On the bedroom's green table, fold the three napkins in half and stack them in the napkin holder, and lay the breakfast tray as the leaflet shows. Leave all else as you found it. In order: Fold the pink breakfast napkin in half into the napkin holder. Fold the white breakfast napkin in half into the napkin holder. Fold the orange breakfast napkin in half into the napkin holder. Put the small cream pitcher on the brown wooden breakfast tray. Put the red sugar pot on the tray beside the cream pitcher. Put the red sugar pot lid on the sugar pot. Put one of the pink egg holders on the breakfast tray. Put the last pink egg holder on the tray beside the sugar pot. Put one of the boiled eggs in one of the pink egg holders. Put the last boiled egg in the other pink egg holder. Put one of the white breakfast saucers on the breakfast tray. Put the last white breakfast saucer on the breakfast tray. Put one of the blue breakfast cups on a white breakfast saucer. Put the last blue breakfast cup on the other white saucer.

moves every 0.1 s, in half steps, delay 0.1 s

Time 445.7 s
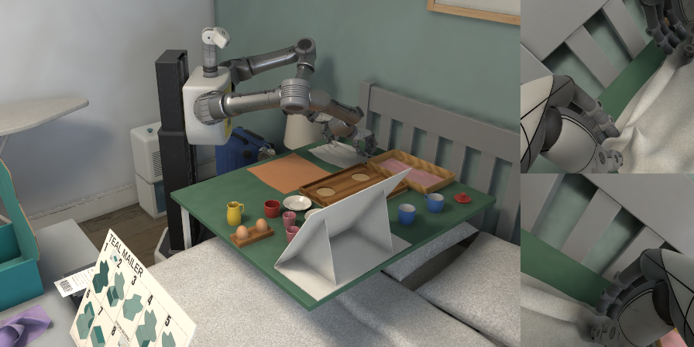C528 R613740749524596514584472546018t516533634i525568635m507568635r489568631e529650680 L581739781517598505405518475016t516466635i525434636m507434635r489433631e554655852

hold
hold
hold
R498494501t500497500i500503500m500503500r500503500 L498494501t500502500i500498500m500498500r500498500
R496486501 L496486501t500503500i500497500m500497500r500497500
R494480500m500503500r500503500 L496480499t500501500i500498500m500498500r500498500
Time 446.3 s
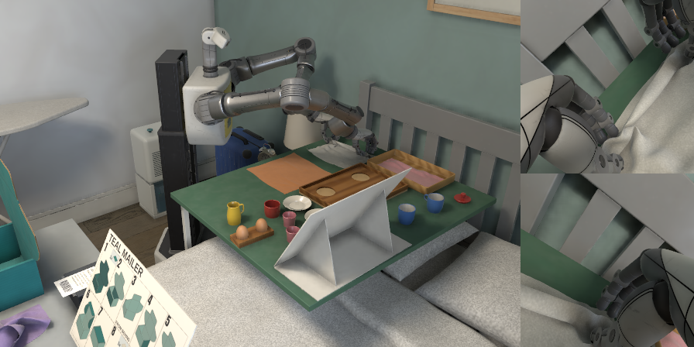C528 R613739749524596514584472546024t515530634i525571635m507571635r488571631e529648680 L581738781517598505405518475023t515469634i525430636m507430635r489429631e554655852

R494480500t499496500i500504500m500504500r500504500 L496478499t499504500i500496500m500496500r500496500
R494480500t500497500i500503500m500503500r500503500 L498478501t500502500i500498500m500498500r500498500
R494480500t499495500i500505500m500505500r500505500 L498480501t499505500i500495500m500496500r500496500
R493480502t500498500i500502500m500502500r500502500 L496480499t500501500i500499500m500499500r500499500
R493480502t499496500i500504500m500504500r500504500 L496478499t499504500i500496500m500496500r500496500
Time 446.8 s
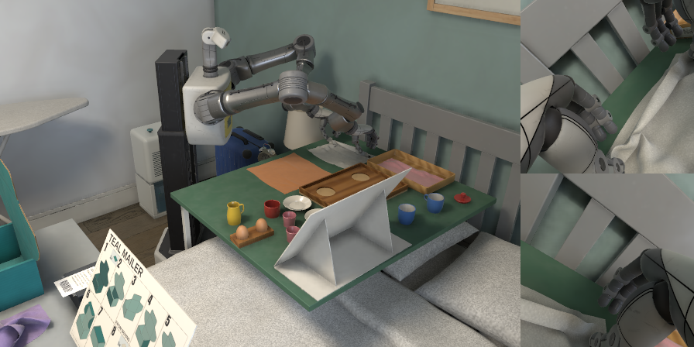C528 R612733748524596514584472546035t514525634i525576635m507576635r488577631e527642682 L581733781517598504405518475032t515473634i525425636m507425635r489424631e553651853

R492486500499500502500t500498500i500502500m500502500r500502500e501476519 L494482498499500502500t500501500i500499500m500499500r500499500e494486498
R488494497496500507500t499495500i500505500m500505500r500505500e501498502 L492492498498498506500t499504500i500496500m500496500r500496500
R489498495493498511500t500498500i500502500m500502500r500502500e500518484 L493498496497496510500t500501500i500499500m500499500r500499500
R487500493493498513500t499495500i500504500m500504500r500504500 L491500496497496510500t499504500i500496500m500496500r500496500
R487500493495498513500t500498500i500502500m500502500r500502500 L491500496497496510500t500501500i500499500m500499500r500499500
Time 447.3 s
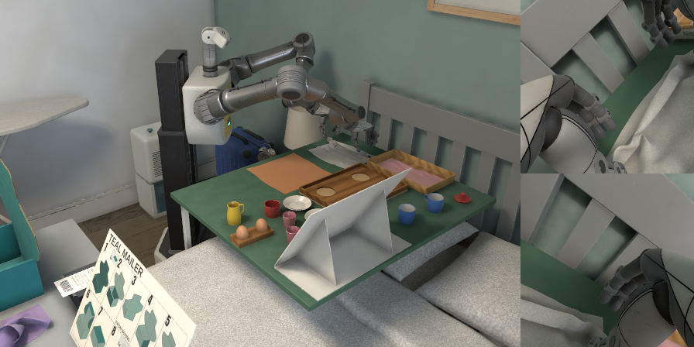C528 R610732747517598509586480548044t514521634i525581635m507581635r488582631e526641681 L579731780512599503405512472039t514477635i525421636m507422636r489421632e552649853

R487500493495500513500t499495500i500505500m500505500r500505500 L491500496497496510500t499504500i500496500m500496500r500496500
R487500493493500513500t500498500i500502500m500502500r500502500e501532480 L491500496497496510500t500501500i500499500m500499500r500499500
R487500493493500513500t499495500i500504500m500504500r500504500 L490500497496496509500t499504500i500496500m500496500r500496500
R490498491493498513500t500498500i500502500m500501500r500501500 L490500497496496509500t500501500i500499500m500499500r500499500
R489498493493498513500t499495500i500505500m500505500r500504500 L490500497497496510500t499504500i500496500m500496500r500496500
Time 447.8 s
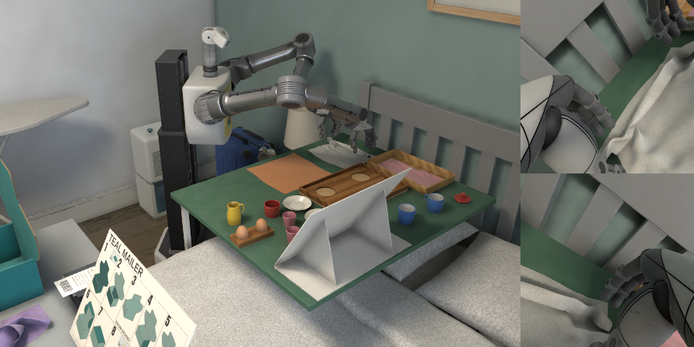C528 R607732744505600503587494549055t513515634i525586635m507586635r488587631e525647676 L577732778503600501405503469047t513481635i525417636m507417636r489417632e552649853

R489500493493500513500t500498500i500502500m500502500r500502500e505518497 L491500496497496510500t500501500i500499500m500499500r500499500
R489500495493500513500t499496500i500504500m500505500r500505500e506532491 L493500496497496510500t499504500i500496500m500496500r500496500
R491502494496498509500t500498500i500501500m500502500r500502500e506532491 L494504498498498508500t500502500i500499500m500499500r500499500
R495506497497500505500t499496500i500505500m500505500r500505500e507522498 L496508499t499505500i500496500m500496500r500496500
R498510501t499493500i500507500m500507500r500507500e508516502 L496510501t499507500i500494500m500494500r500494500
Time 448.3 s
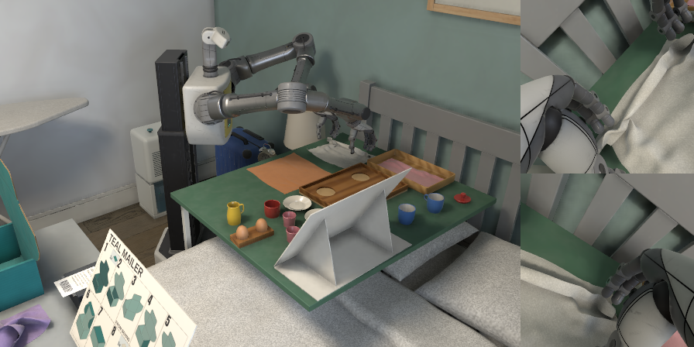C528 R605733742496600498587504550064t512511634i525591635m507591635r488591632e526651675 L575733777495600499406495466055t513485635i525414636m507414636r489413632e553650853

R497512503500500500500t498491500i500510500m500509500r500510500e507512504 L498512501t499509500i500491500m500491500r500491500
R498512501t498489500i500510500m500510500r500510500e506514502 L498512501t498510500i500490500m500489500r500490500
R498512501t498489499i500510500m500510500r500510500 L498512501t498511499i500489500m500489500r500489500
R498510501t498490499i500509500m500511500r500510500 L498510501t498511499i500489500m500489500r500489500
Rt499492499i500508500m500509500r500509500 Lt498511499i500489499m500489499r500489500
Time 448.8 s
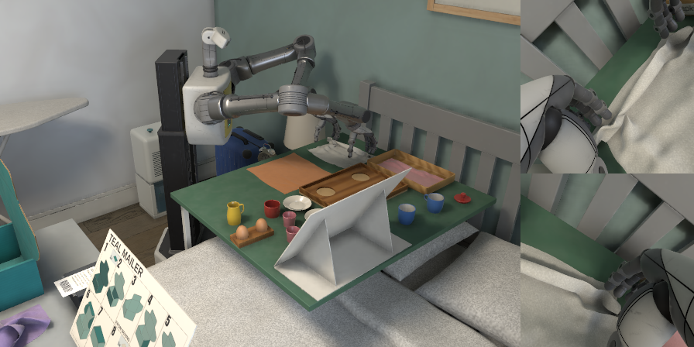C528 R605737742496600498587504550096t509495634i525607635m507607636r488608632e527653675 L575737777495600499406495467087t510500634i525397636m507397636r489397632e553653853

Lt498510499i500492499m500490499r500490500
Ri500502500 Li500494499
hold
hold
hold
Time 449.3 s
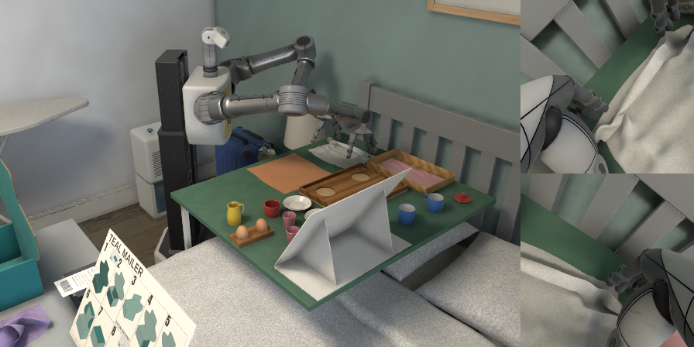C528 R605737742496600498587504550104t509490633i525611635m507612636r488613632e527653675 L575737777495600499406495466104t509510633i525387635m507387635r489387632e554653853

R500496500
hold
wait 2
R497500503 L499500502
R497502503500502500500 L499502502
R497506505500506500500 L498508501
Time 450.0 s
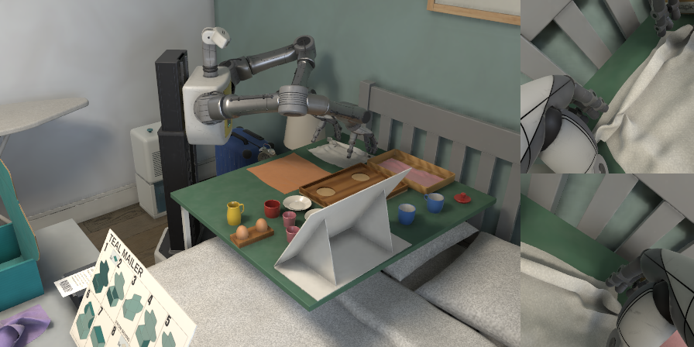C528 R605737742496600498587504549104t509490633i525611635m507612636r488613632e527653675 L575737777495600499406495466104t509510633i525387635m507387635r489387632e554653853

R494510507498508499500 L498510501498502499500
R494512509498510499500 L498512501498504499500
R494510509500510500500 L499510502501504498500
R496506507501506498500 L498506501
R497504503 L498504501500502500500
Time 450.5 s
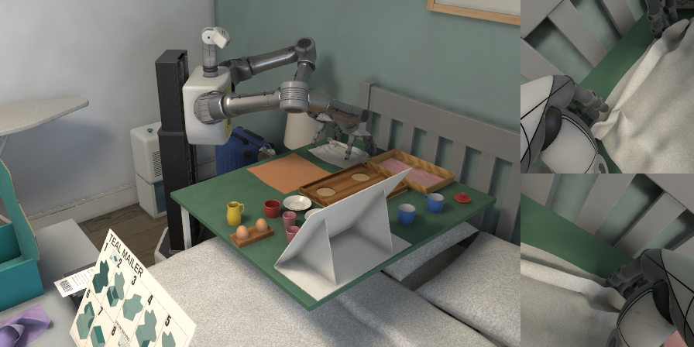C528 R604740744496600499590504542104t509490633i525611635m507612636r488613632e528651678 L575740777496600499405496469104t509510633i525387635m507387635r489387632e554655853

R495502503498502499500
hold
hold
hold
hold
R500500500502500501500 L498500499
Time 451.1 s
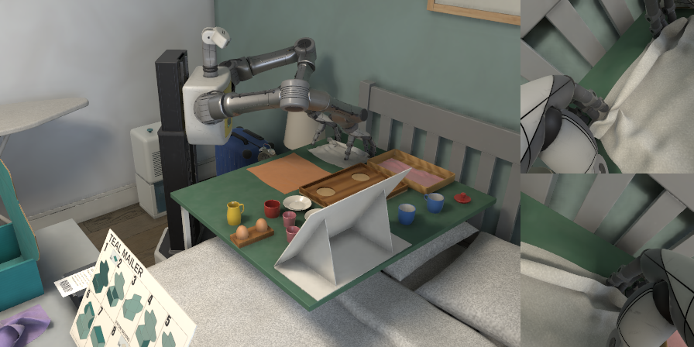C528 R604741744496600498591504542104t509490633i525611635m507612636r488613632e529650679 L575741777496600499405496469104t509510633i525387635m507387635r489387632e554656853

R498504499
R498506499
hold
Rm499500500 L499500502
hold
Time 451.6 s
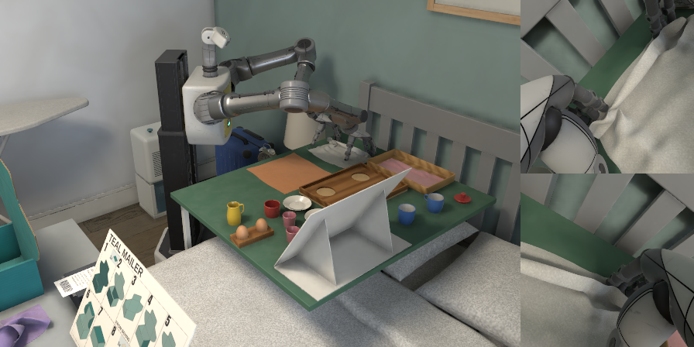C528 R604741744497600499591503542104t509490633i525611635m507612635r488613632e529651678 L575741777496600499405496469104t509510633i525387635m507387635r489387632e554656853

hold
hold
R503502503m499501501 L505498503
R509502506 L511498505
R511504507 L514500508
R513504507m499505500 L514500508
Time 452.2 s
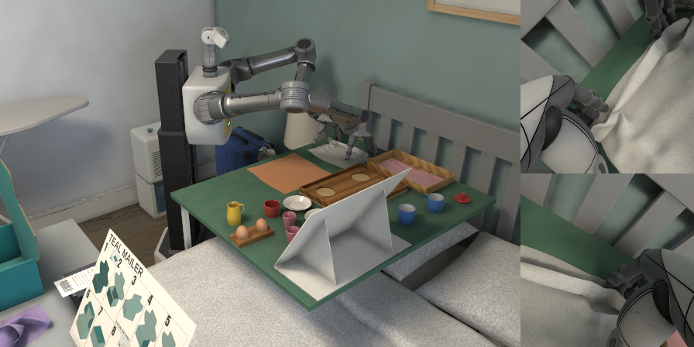C528 R606741744497600499591503542103t509490633i525611635m507607636r488613632e529652679 L577741778496600499405496469104t509510633i525387635m507387635r489387632e554656854

R513504507 L514500508
R513504507m499509499 L514500508
R513504507m499510499 L514500508
R513502507m499510499 L514500508
R513502507m500509499 L514500508
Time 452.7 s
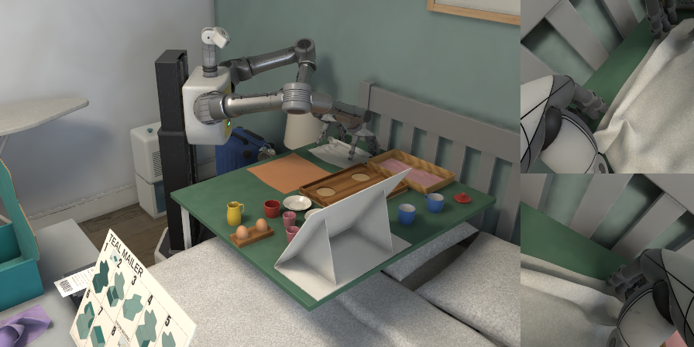C528 R610741746497600499591503542104t509490633i525611635m505613635r488613632e531654681 L581741780496600499405495469104t509510633i525387635m507387635r489387632e554657856

R513502507m500507499 L514498508
R512502509 L514498508
R513502507m501504500 L514500508
R513502507 L514502508
R513502507m501502500 L515502506m499499501
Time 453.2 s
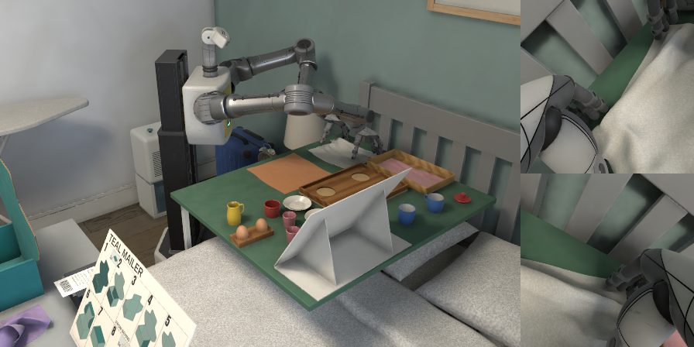C528 R613741748497600499591503542104t509490633i525611635m506616635r488613632e533656684 L585741782496600499405496469104t509510633i525387635m507389635r489387632e554657858

R512502509 L514500508m499498501
R512504509m501501500 L514502508
R513504507 L514502508m500496500
R513504507 L514502508m500495500
R514504508m500504499 L516502508m500495499
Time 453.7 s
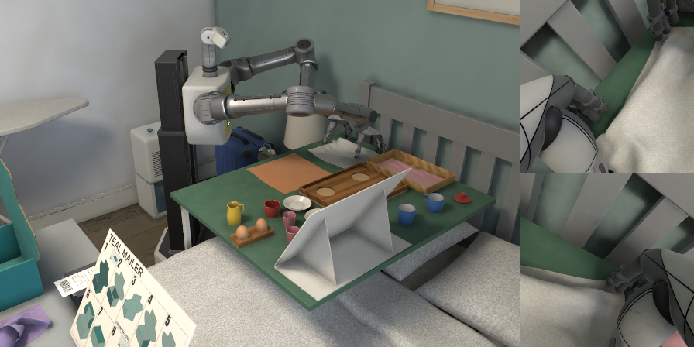C528 R617741749497600499591503542104t509490633i525611635m507611636r488613632e535658686 L589741783496600499405496469104t509510633i525387635m506389636r489387632e554658859

R514502510 L514502508m500495499
R512502509m500506499 L514502508
R511502507 L514502508
R507502506m500505500 Lm501497500
hold
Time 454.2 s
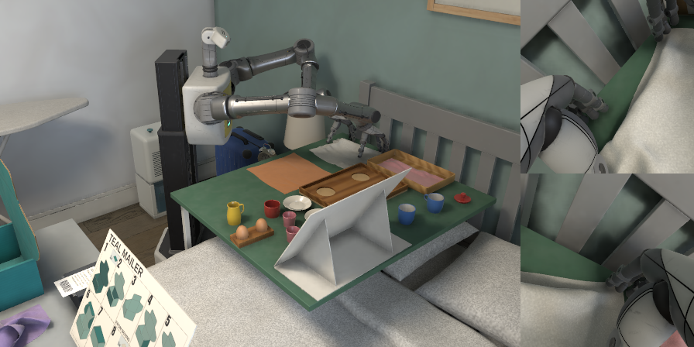C528 R620741751497600499591504542104t509490633i525611635m507613635r488613632e537661688 L593741785496600499405496469104t509510633i525387635m506387635r489387632e554659860

R498502501 L499500502
hold
L498498499500500500500
L498496501
Rm500503500 L498492501499502502500m500501500
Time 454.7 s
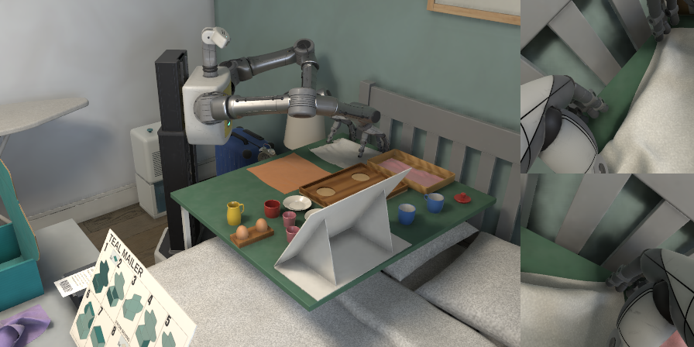C528 R620741751497600499591503542104t509490633i525611635m507614635r488613632e537660688 L593741785496600499405496469104t509510633i525387635m507384635r489387632e554658860

L498484499503506505500m500502500
Rm499503500 L497476497504508507500m499502500
Rm499502500 L493476494506510508500
L492478492509514506500m500501500
L490484489511516507500
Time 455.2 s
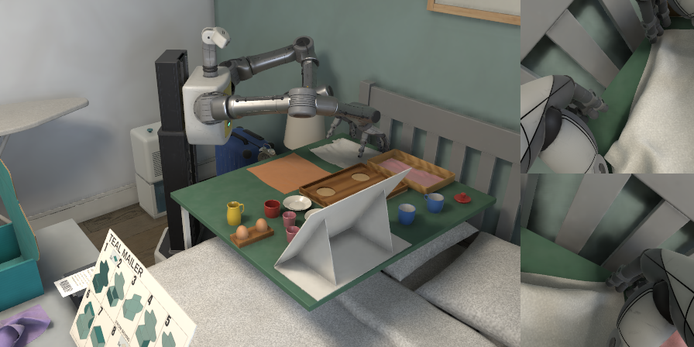C528 R620741751497600499591503542104t509490633i525611635m506613635r488613632e537660688 L592736784491599504403492477104t509510633i525387635m506387635r489387632e553654859

L490490489511518507500
L488492489511518507500
L488492491513518507500
L488496489511518505500
L488504489509516504500
